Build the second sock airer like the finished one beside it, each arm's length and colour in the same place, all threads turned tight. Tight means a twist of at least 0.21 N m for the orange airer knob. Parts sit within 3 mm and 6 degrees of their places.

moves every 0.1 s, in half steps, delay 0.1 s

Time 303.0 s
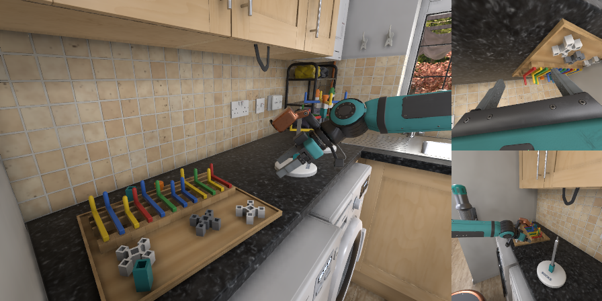C518 R534564400428568516478500402096

R395514389495486476500
R413528406496488480500
R430542425497490484500
R454554450
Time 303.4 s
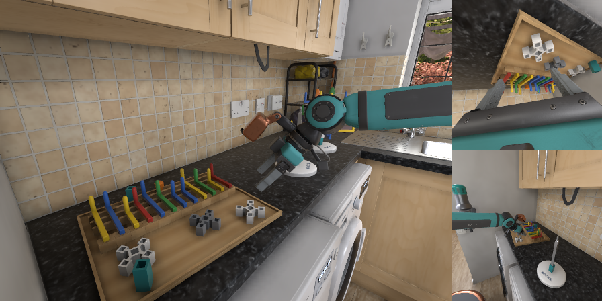C518 R517565383437577510485501401096

R473560469
R490552485498498498500
R499540492
R502522498
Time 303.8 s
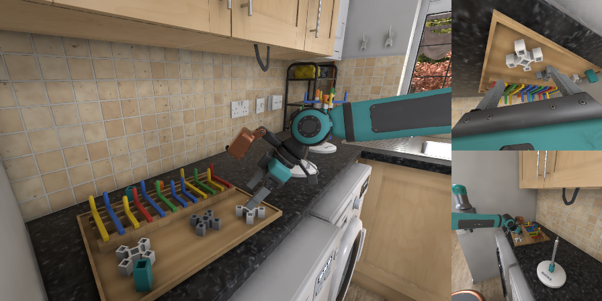C518 R511574377440580508488501401096

hold
hold
hold
hold
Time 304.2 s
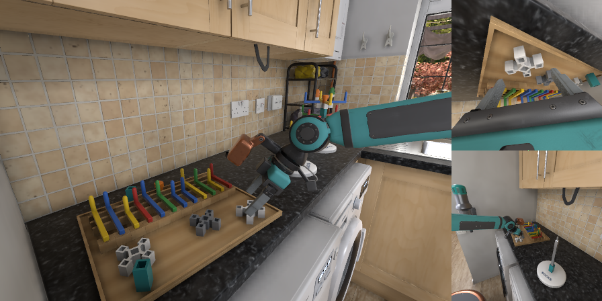C518 R511577376441580507488500401096

hold
hold
R504498500
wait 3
R502496500
hold
hold
R502504500
R500514500
R500526500
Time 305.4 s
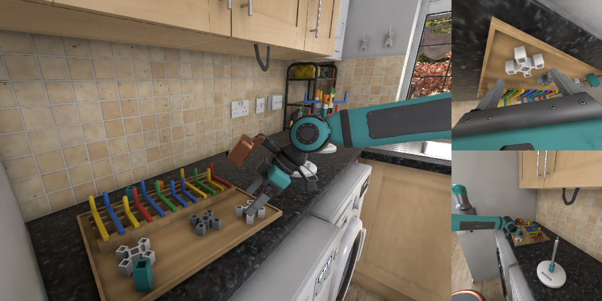C518 R511578377441580507488500401096

R500536500
R502536500
R502532500
hold
